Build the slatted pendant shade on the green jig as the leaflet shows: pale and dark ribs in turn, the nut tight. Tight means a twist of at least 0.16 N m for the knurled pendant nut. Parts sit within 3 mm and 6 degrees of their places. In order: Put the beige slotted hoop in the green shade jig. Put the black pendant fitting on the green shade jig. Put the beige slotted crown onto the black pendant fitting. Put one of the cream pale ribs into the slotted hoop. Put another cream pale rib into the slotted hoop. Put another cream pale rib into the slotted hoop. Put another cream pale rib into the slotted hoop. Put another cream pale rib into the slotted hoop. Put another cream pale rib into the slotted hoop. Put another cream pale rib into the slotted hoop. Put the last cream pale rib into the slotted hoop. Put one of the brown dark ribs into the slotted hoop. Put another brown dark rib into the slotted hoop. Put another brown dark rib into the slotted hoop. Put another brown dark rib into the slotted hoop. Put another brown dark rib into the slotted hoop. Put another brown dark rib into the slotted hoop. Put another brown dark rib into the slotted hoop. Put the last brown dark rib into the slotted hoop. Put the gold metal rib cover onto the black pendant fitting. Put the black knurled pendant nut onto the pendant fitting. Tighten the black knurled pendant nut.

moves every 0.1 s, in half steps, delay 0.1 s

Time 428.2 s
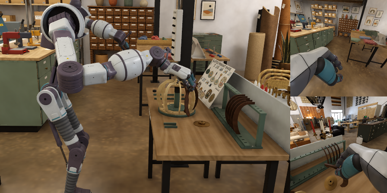C517 R559603626546580537569494428000t521547654i529568654m506567653e417580568 L467599908551579535551505414014t522459653i534425655m509425654e349526893

R434502582503468503500e473472479
R440502583502468502500e480478484
R454510580502468502500
R472508578502468502500
R494512575503470503500
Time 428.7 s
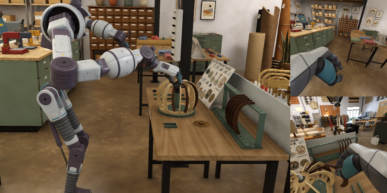C517 R542604650532580550587495451000t521547654i529568654m506567653e412575564 L467599908551579535551505414014t522459653i534425655m509425654e349526893

R507516570502472502500
R514516554502476502500
R514512538502482502500
R508504519
R501502506
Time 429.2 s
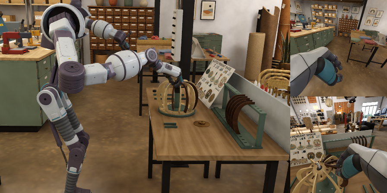C517 R544608663521580556595497468000t521547654i529568654m506567653e418580568 L467599908551579535551506414014t522459653i534425655m509425654e349526893

hold
hold
hold
hold
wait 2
R498502500
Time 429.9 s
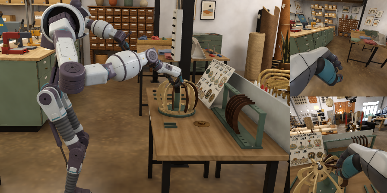C517 R544608663521580556595497468000t521547654i529568654m506567653e418581568 L467599908551579535551505414014t522459653i534425655m509425654e349526893

R498506500500498498500
R498512500502498498500
R496516501
R496512501502500500500
R498504500
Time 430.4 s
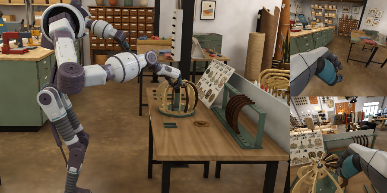C517 R544610663522579557595497469000t521547654i529568654m506567653e417581568 L467599908551579535551505414014t522459653i534425655m509425654e349526893

hold
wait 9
R500500502
R500502502
hold
R500504500
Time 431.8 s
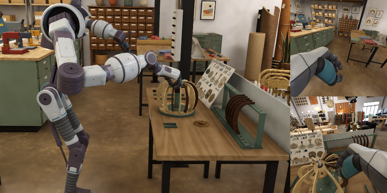C517 R544611664522579557595496469000t521547654i529568654m506567653e417582568 L467599908551579535551505414014t522459653i534425655m509425654e349526893

hold
R500504498
hold
R500504500
R500504500
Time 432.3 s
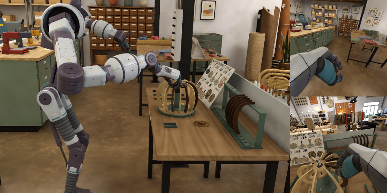C517 R544611663522579557595496469000t521547654i529568654m506567653e416582568 L467599908551579535551505414014t522459653i534425655m509425654e349526893

R500504500
R500502500
R500502500
hold
hold
hold
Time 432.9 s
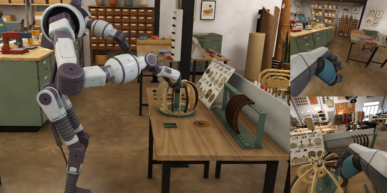C517 R544612663522579557595496469000t521547654i529568654m506567653e416582569 L467599908551579535551505414014t522459653i534425655m509425654e349526893

R500502500
R500506500
R500508500
R500508500
hold
hold
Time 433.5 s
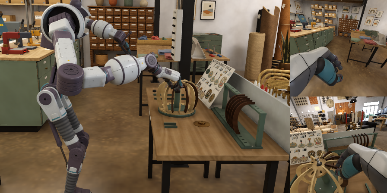C517 R544614663522579557595496469000t521547654i529568654m506567653e416583569 L467599908551579535551505414014t522459653i534425655m509425654e349526893

R500502500
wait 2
Rt499502499i500499500m500499500
R498502502t499500500i500499500m500499500
R498500502t500499500i500501500m500501500
R498500500e499492496
Ri500501500m500502500
Rt500499500i500501500
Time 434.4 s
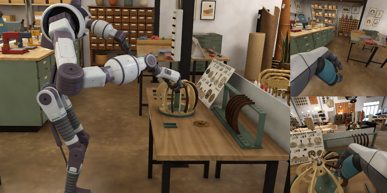C517 R543613663522579557595496468004t521545654i529570654m506569653e416582568 L467599908551579535551505414014t522459653i534425655m509425654e349526893

Rt500496500i499504500m499504500
Rm499503500
Rt500496499i501503500m501503500
R498496498i503502500m502502501
R496486491t500499500m503502502
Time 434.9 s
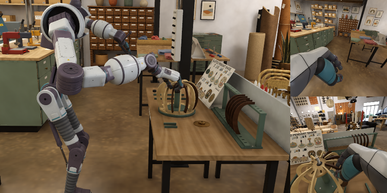C517 R543614663522579557595496469012t521541653i529574654m506573653e416582568 L467599908551579535551505414014t522459653i534425655m509425654e349526893

R499476478500502500500i503501500m502502501
R510472463500508500500m502501500
R528476449500518500500i502501501m501501500
R551486436500530498500
R569498430498538498500
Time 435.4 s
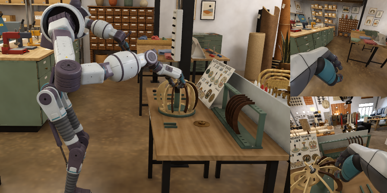C517 R549608652529579554590496457015t521540654i534576655m509575654e415579567 L467599908551579535551505414014t522459653i534425655m509425654e349526893

R578502428496540501500t500501500
R579500430496542501500e545536535
R579500430498542498500e547534539
R579500430498542498500e550534542
R579502430496542499500
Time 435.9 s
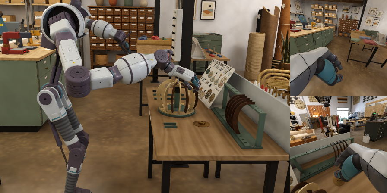C517 R568608635544580541572496431014t521541654i534576655m509575654e424586574 L467599908551579535551505414014t522459653i534425655m509425654e349526893

R579500429496542499500
R579502430496542499500
R579502430496542499500
R579502431494544501500e578506559
R581500431496544501500
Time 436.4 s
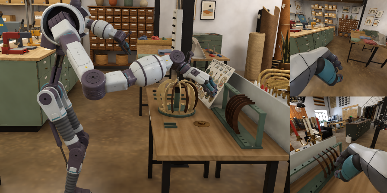C517 R589608615556580521542494410014t521541654i534576655m509575654e439593587 L467599908551579535551506414014t522459653i534425655m509425654e349526893

R581498431496542499500
R580502433496542501500
R578502436496540501500
R568500446496536501500
R549500461496526501500
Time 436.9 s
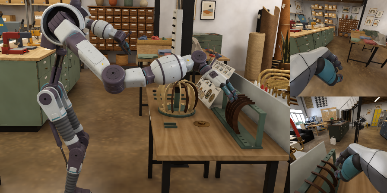C517 R612608594558582497505493400014t521541654i534576655m509575654e466588607 L467599908551579535551506414014t522459653i534425655m509425654e349526893

R528498478496516499500e537474529
R512498489496508499500e517486511
hold
hold
hold
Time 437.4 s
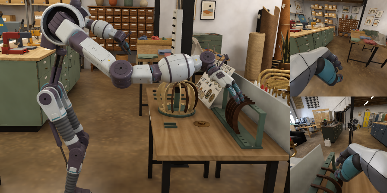C517 R615608591557582492498491400014t521541654i534576655m509575654e471585611 L467599908551579535551505414014t522459653i534425655m509425654e349526893

hold
hold
hold
R502504500
R506510501500500498500
R512518499
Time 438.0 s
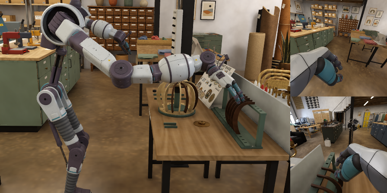C517 R616608591558581491498491400014t521541654i534576655m509575654e471585611 L467599908551579535551505414014t522459653i534425655m509425654e349526893

R516524499498500498500
R518522496
R515520495
R511514494
R505510495
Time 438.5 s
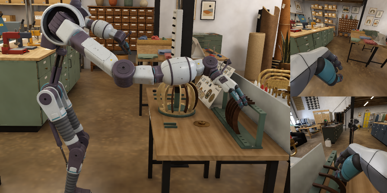C517 R620614590558581491498490400014t521541654i534576655m509575654e474585615 L467599908551579535551505414014t522459653i534425655m509425654e349526893

hold
R500502500
hold
hold
hold
